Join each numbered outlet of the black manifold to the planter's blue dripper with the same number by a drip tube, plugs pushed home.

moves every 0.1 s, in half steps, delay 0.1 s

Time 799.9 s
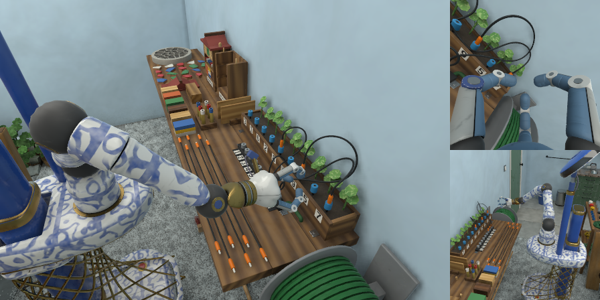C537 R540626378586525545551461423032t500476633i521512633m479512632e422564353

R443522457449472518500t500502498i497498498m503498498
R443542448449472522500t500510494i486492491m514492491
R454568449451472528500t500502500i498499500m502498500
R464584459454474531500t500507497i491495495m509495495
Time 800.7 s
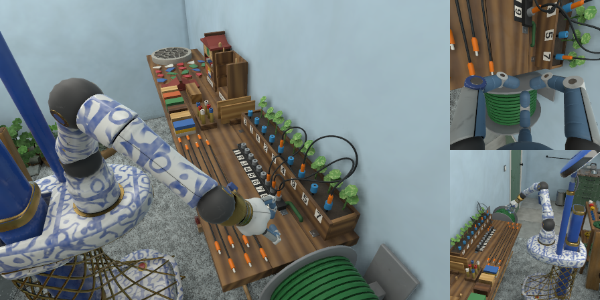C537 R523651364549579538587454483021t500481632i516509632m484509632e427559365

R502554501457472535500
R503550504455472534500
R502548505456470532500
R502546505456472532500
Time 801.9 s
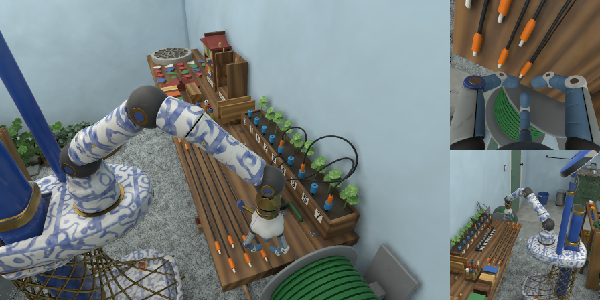C537 R522676363502600495594500533024t500480632i517510632m483510633e454572385

R499502502
R498516508499500502500
R498530514498500504500
R498542514497500505500
R497544512
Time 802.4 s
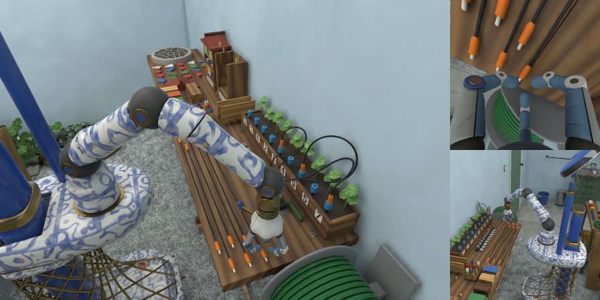C537 R522679364501600495594501533024t500480632i517510632m483510633e455574386

R498538508
R498526504
R500514500500500500500
hold
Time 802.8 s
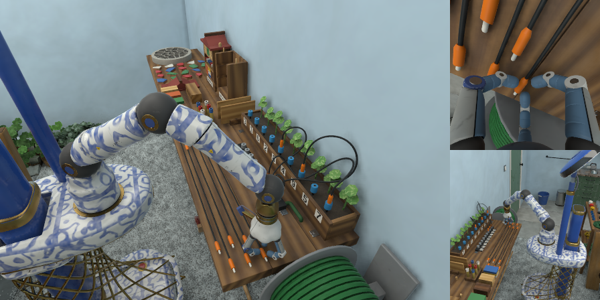C537 R521687366499600494594503533024t500480632i517510632m483510633e458577387

hold
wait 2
R500500500
R500502500
hold
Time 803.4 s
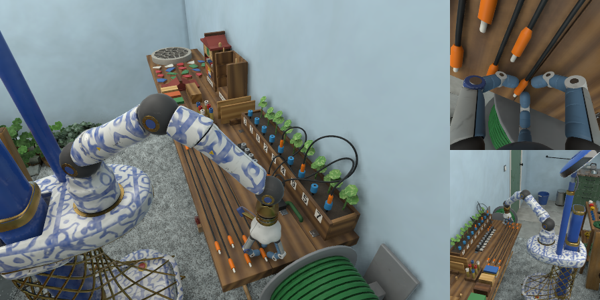C537 R521687366499600494594503533024t500480632i517510632m483510633e458578387

R500502500t500506500i496498500m504497500
hold
Ri496498500m504497500
Rt500499500i496498500m500500499
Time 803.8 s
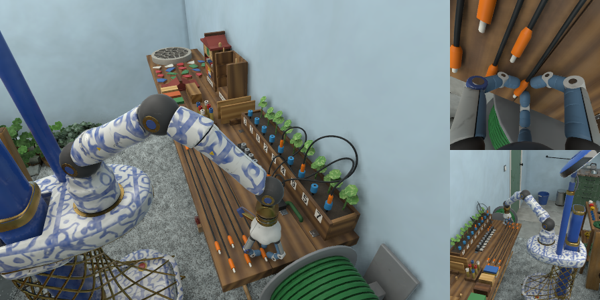C537 R521688366499600494594503533018t500484633i515509632m485509633e458578387

Ri496497500m499500499
R500502500t500501499i499499499m503498498
Rt500504498i497498497m506497497
Rt500505498i497498497m507496497
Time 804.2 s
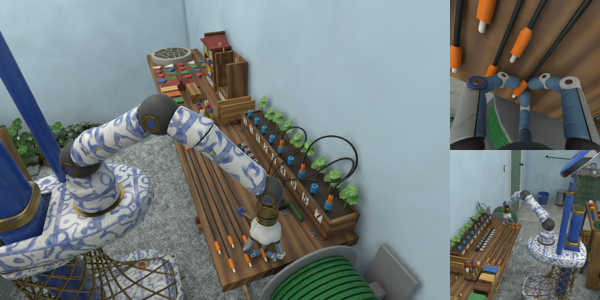C537 R521688366499600494594503533016t500483633i512507633m485509632e458578387

R500502500
Rt500504498
hold
Rt500505498i496497498m503497498
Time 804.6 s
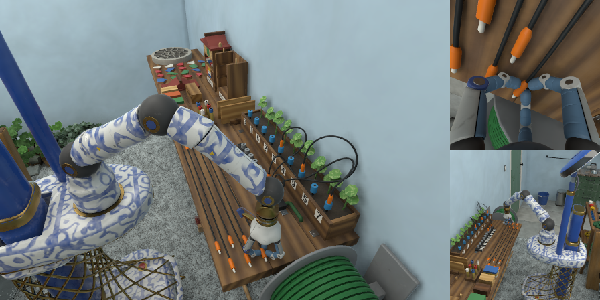C537 R521688366499600494594503533012t500484632i511507631m489508631e458578387

R500502500t500505497i496497497
Rt500506497i495496497m504496497
Rm505495497
hold
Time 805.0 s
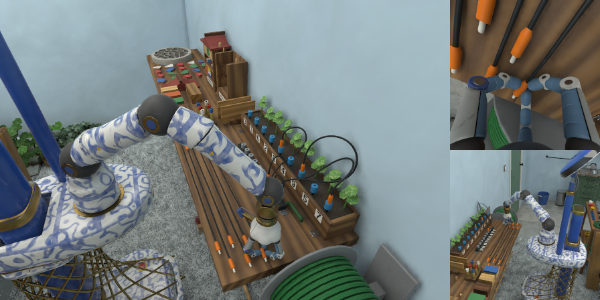C537 R521688366499600494594503533011t500485632i511507631m490508631e458578387

hold
Rt500506497i495496497
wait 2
R500488500t500512492i488492490m511491490
R503474499500502500500t500520485i479487479m520486479
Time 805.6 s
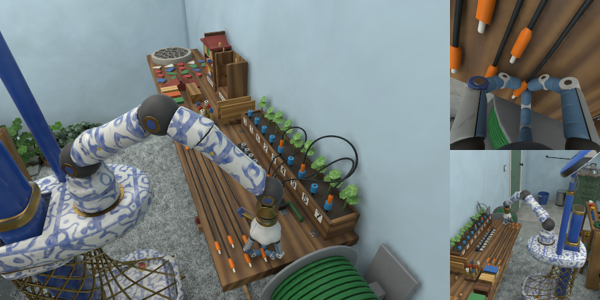C537 R521688366499600494594503533010t500485632i510507631m491508631e458578387

R502462501494516495500t500525480i475483471m525483471
R504456502485532489500
R505454504482542487500t500522483i477483474m520483475
R506456505485548486500t500522483m520482474
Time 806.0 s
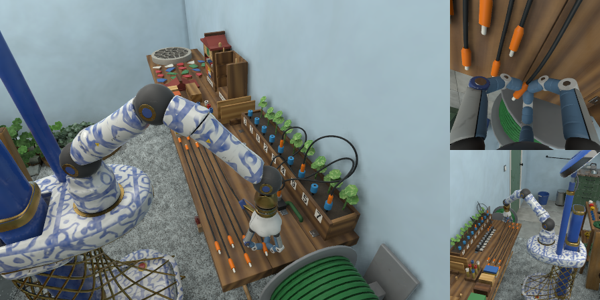C537 R522680366503599487598500518006t500487631i508508630m496509630e456574391

R505458509490552484500t500523482i475482471m522481472
R506456512495554482500
R506458514501552480500t500524481
R507462517506550478500
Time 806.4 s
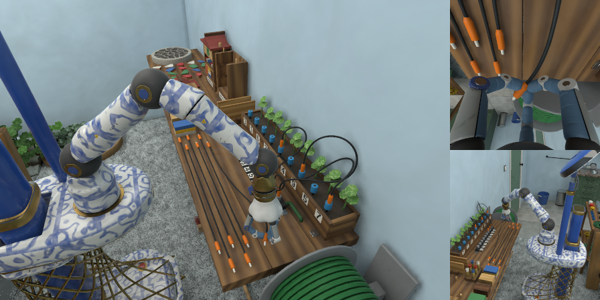C537 R523671367508598479597488481006t500487631i507508631m496509630e453568400

R507466519510546474500
R508468521512544470500
R506472525516542466500t500521484i477483475m520482476
R508478526518540462500t500518487i481485480m516484481
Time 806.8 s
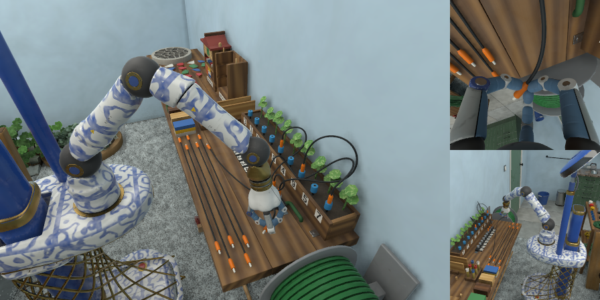C537 R525664372521596482581473448006t500487631i507508631m496509630e447562404

R507482528521538461500t500518488i481485481
R506484529521536461500
R504486529519534460500
R501488529519532460500
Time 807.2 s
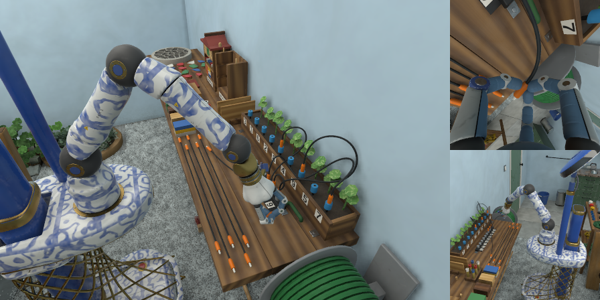C537 R527660378543589486554463424006t500487632i508508631m496509631e440556406

R501490531522530459500
R499492535523528458500
R497490556518524462500t500520485i480485478m517484479
R493490583516518468500t500522483i477483475m519483476
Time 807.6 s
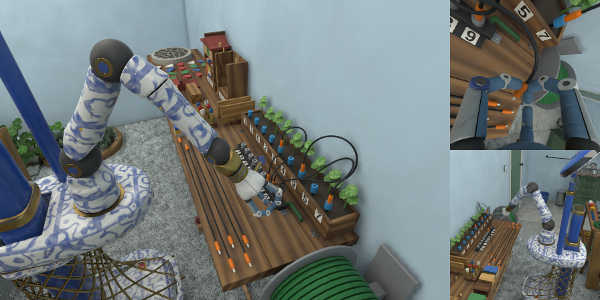C537 R528658385565575487524464410006t500487632i508508631m496509631e433551402

R489496610512514475500t500520485i480485478m517484479
R483502618512512479500t500519487i481485481m516485481
R480506626511508481500t500520486i480485479m517484480
R481510624511506481500t500522483i477483475m519483475
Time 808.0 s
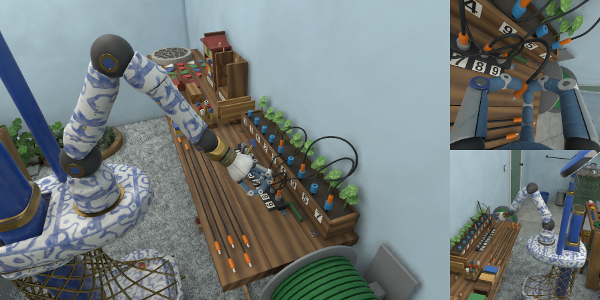C537 R525657408576564486508469405006t500487632i507508631m496509631e432550408

R488516612511506481500t500524481i475482471m521481472
R497520594513506477500
R505520569518506467500t500521485i479484477m518483478
R510520549523502456500t500519487i481485480m516484481
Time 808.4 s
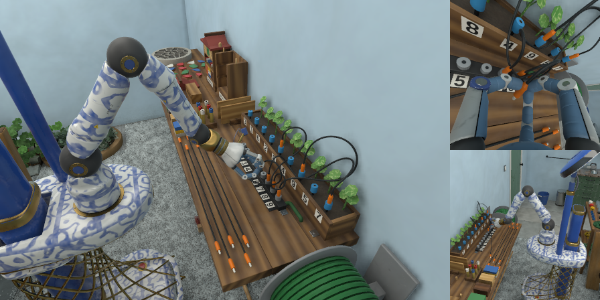C537 R523660430584552487499477403006t500487632i507508631m496509631e436555417

R515522538524494450500t500521484i478484476m519483477
R518524533522486449500t500523481i476483472m521482473
R520526527517480451500t500525479i474481469m523481469
R523526522511478454500
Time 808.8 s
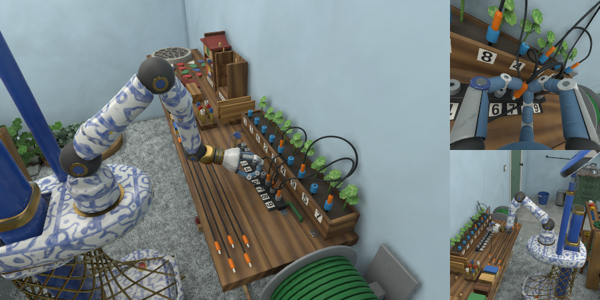C537 R527663438598522498499495400006t500487632i507508631m496509631e451569422

R523524518506486469500
R518520513502494487500
Rt500524481i475482471m522481472
Rt500521484i478484476m519483477
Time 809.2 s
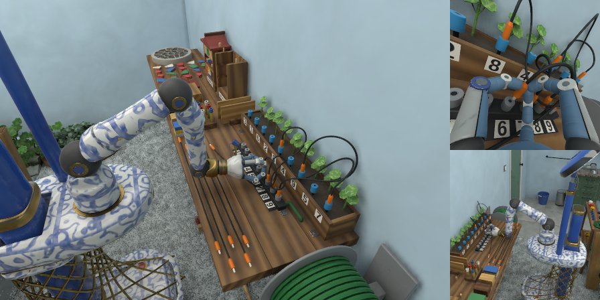C537 R531667442600504507507498400006t500487632i507508631m496509631e461584425

R501500498t500519486i480485480m517484480
hold
hold
hold
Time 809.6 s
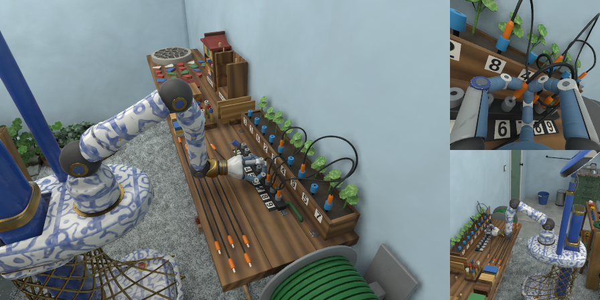C537 R531667442600504507507498400006t500487632i507508631m496509631e461585425

hold
hold
hold
R499504502
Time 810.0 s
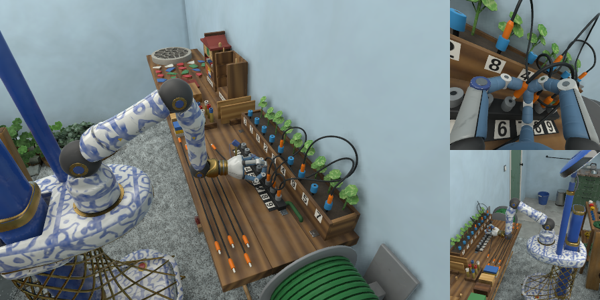C537 R531667442600504507507498400006t500487632i507508631m496509631e461585425

R498508504
R498510504
R502508501497500501500
R505508498
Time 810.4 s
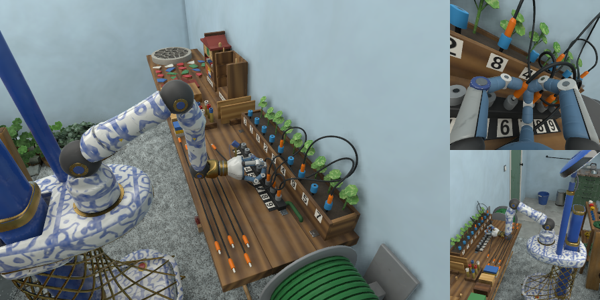C537 R531669443600504507507498400006t500487632i507508631m496509631e461586426

R504508497
R501510498
R500510500t500522484i478483476m519483477
R500510500t500524481i476482472m521481473
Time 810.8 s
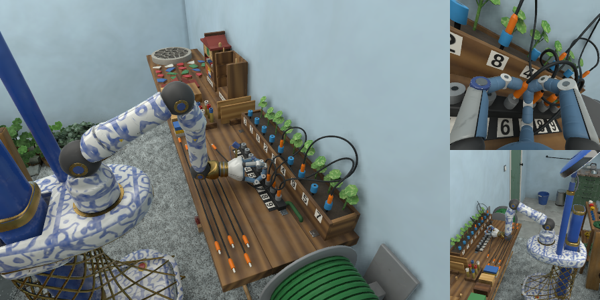C537 R532670443600505507507497400006t500487632i507508632m496509631e462587426

R501510498t500525479i474481468m523480469
hold
R501506498500500500500
hold
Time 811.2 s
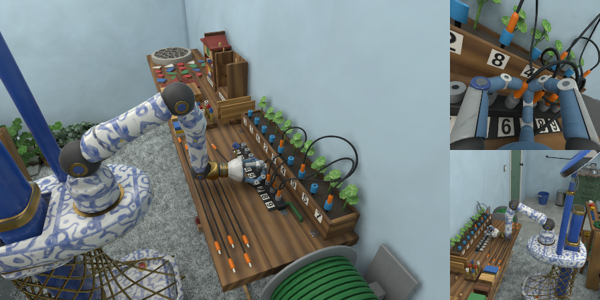C537 R532671443600505507507497400006t500487632i508508631m496509631e462588426

hold
R501510498
R501514498
R499518497
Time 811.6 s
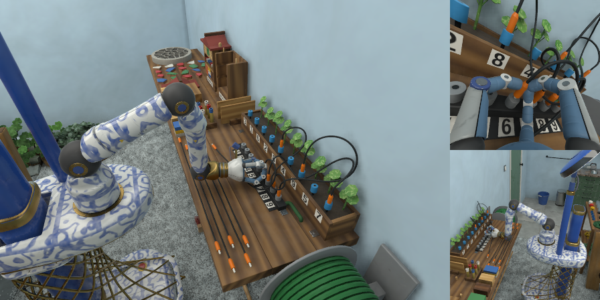C537 R532671443600504507507498400006t500487632i508508632m497509631e462588426

R499522497
R501524498
R501528498
R501530498
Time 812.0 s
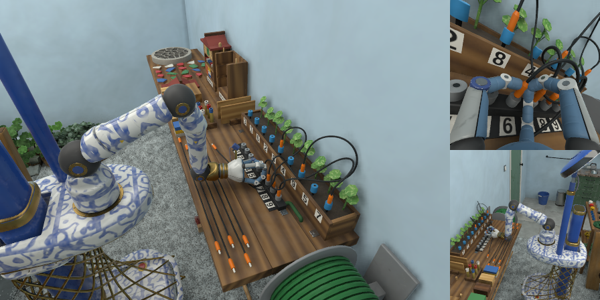C537 R531672443600504507507498400006t500487632i509508632m497508631e463590426

R502528496
hold
hold
hold
R504512497
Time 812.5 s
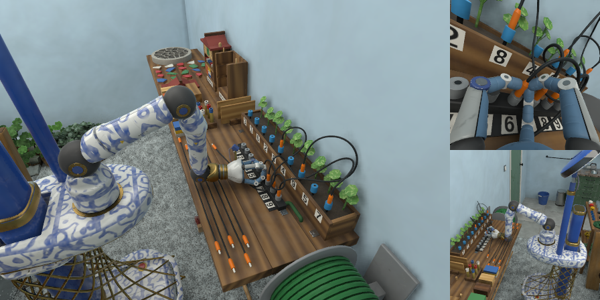C537 R531673443600503507507498400006t500487632i510507632m498508631e463591427

R504500497
R504498497
hold
hold
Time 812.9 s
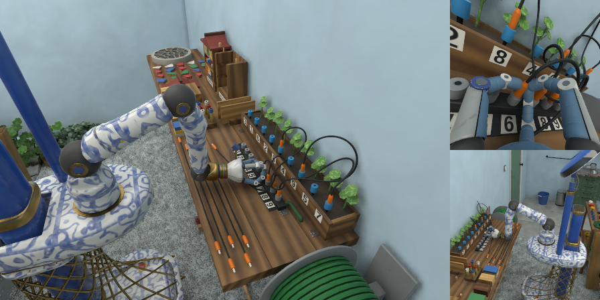C537 R531672443600505507507498400006t500487632i509507632m498508631e463590426

R504498497
hold
R504496497
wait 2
R504498497t500524481i475483471m521484472
R504500497t500513490i486489486m510491486
Rt500499498i502499498m494500498
Rt500493500i509502501m487504501
Rt500493500i511503501m486504502
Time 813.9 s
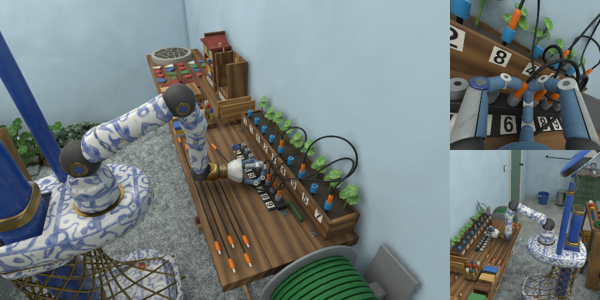C537 R531672443600505507507497400007t500486632i508508631m496509630e463590426

R501500498t500494501i511503502m486503503
Rt500497501i505502501m492500502
R498502499t500500501i500500501m492499502
R489500499t500501500
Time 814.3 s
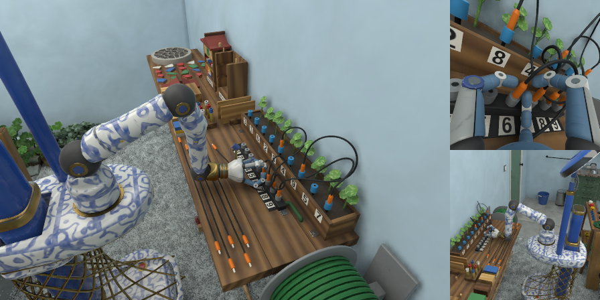C537 R531672443600505507507497400025t500479633i519510632m486512631e463589426

R474498499m492499503
R456494499m493499503
R442488501499500502500m499499501
R434484508493502519500m503500500
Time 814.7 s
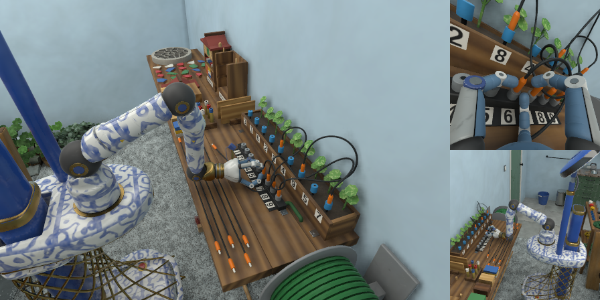C537 R526671442600505507507497400027t500479633i518510633m479510633e462588426

R432480516486506538500m505500499
R433474528485508550500
R440470538489508555500m502500499
R447468546497510556500
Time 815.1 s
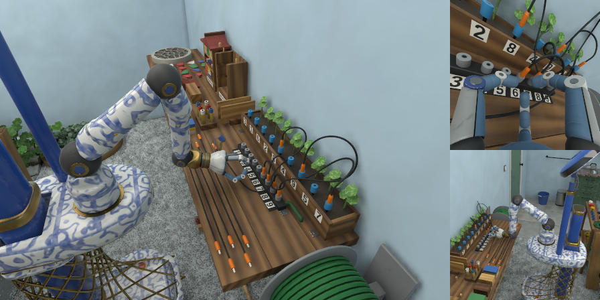C537 R512668445596527503505491401025t500479633i517510633m482510633e452572426

R454468554505514558500
R461468563514520553500
R466470566522524551500
R469474565527528546500
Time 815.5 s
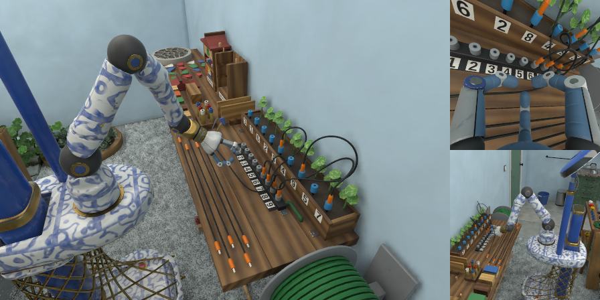C537 R502663455579562494498493400024t500480633i517510633m483510633e433554424

R471478561527532540500
R472482558527538537500
R471488555527540537500
R471492555526542534500
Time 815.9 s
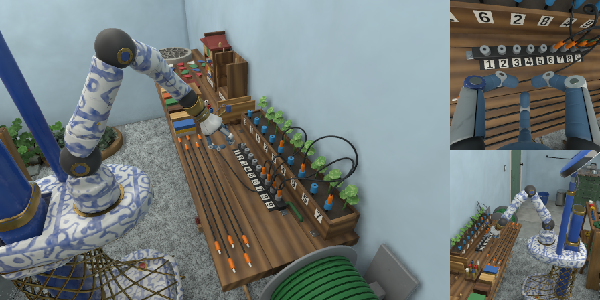C537 R495659467556583492474508404024t500480633i517510633m483510633e428551423

R471494555523544531500
R470496559522544533500
R469500560522544533500
R468506562519544534500
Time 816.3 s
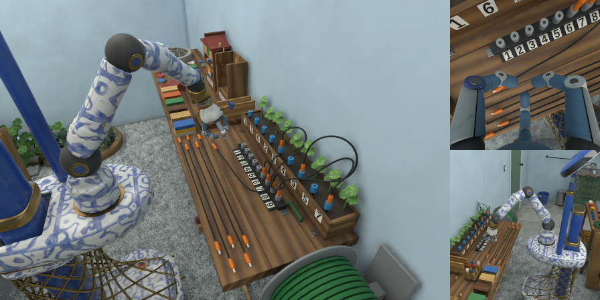C537 R488658479532594494443514419024t500480633i517510633m483510633e434555424

R468516567518542533500
R470534563516540532500
R475550552515536529500e554556513
R484558532510526520500e555556500
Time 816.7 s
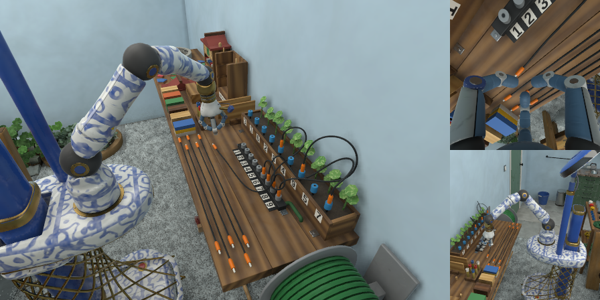C537 R481661493508600500419506442024t500480633i517510633m483510633e442563429

R493556514507514512500e545546495
R496548505e528530498
R499536502
R500518500
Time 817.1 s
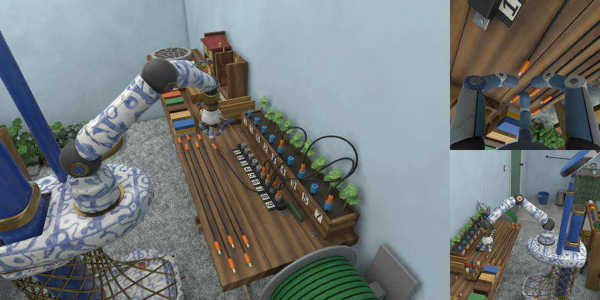C537 R478673498498600505412500453024t500480633i517510633m483510633e451572429

R501506498
hold
hold
R502516496499502502500
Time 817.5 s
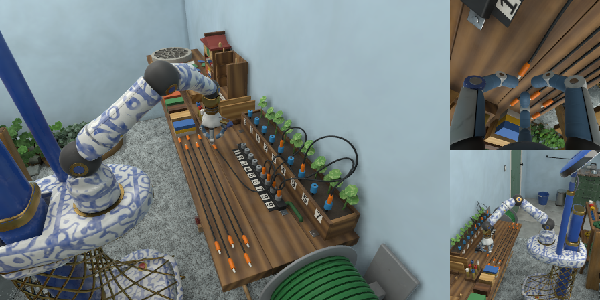C537 R478675498498600505412500453024t500480633i517510633m483510633e452574429

R503534495497502505500
R504546495497502505500
R503546495496502503500
R502538496
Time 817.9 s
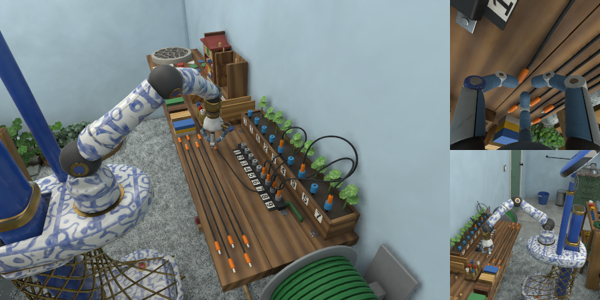C537 R479681497495600504411497454024t500480633i517510633m483510633e455578431

R501526498
R500514500
hold
hold
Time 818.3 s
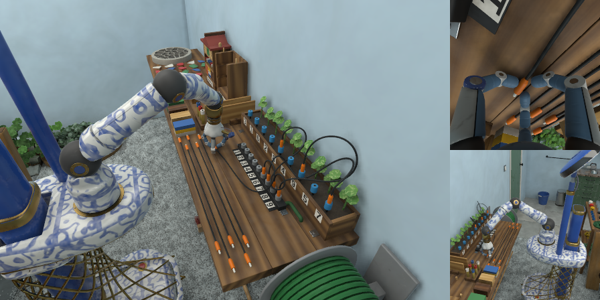C537 R479687497495600503411496454024t500480633i517510633m483510633e456581432

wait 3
R500502500
hold
R500502500t500505500i495497500m504498500
hold
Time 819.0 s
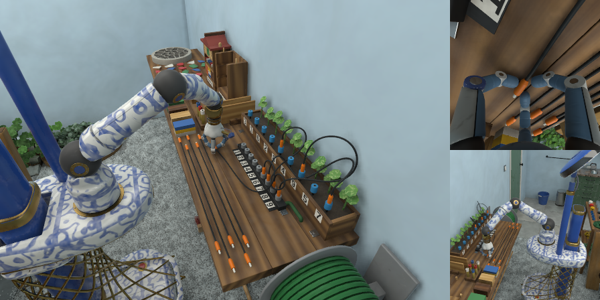C537 R479688497495600503411497454024t500480633i517510633m483510633e456581432

Rm504498500
Rt500499500i495497500
Rt500501498i497499498m502498498
R500502500t500504497i495497496m504497496
